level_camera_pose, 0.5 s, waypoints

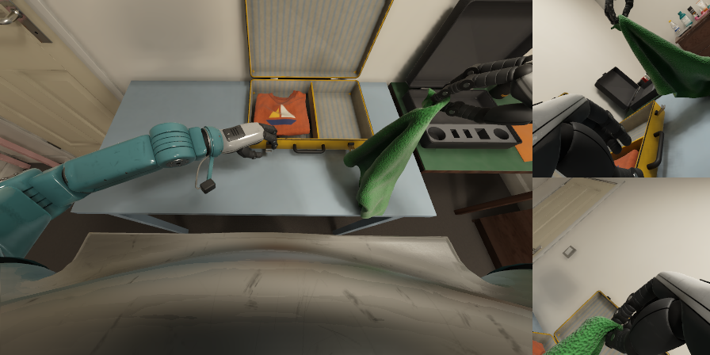R 294 217 236, -45 69 57, -42 -72 55, 0, tips 15 41 124, 21 56 125, 4 49 123. L -3 400 261, 43 88 22, -78 48 -40, 30, tips 15 -24 124, 22 -69 126, 4 -69 125. Base. Head 1 66. Camera 554, 0 91 41, 100 0 0
R574554309455569557458428555000t500500500i500500500m500500500 L499600315543588522422548460030t500500500i500500500m500500500 B500500500 E500500

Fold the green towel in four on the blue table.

R564537310443556560462417541000t502513495i499491496m500499499 L493597315552581526427558464030
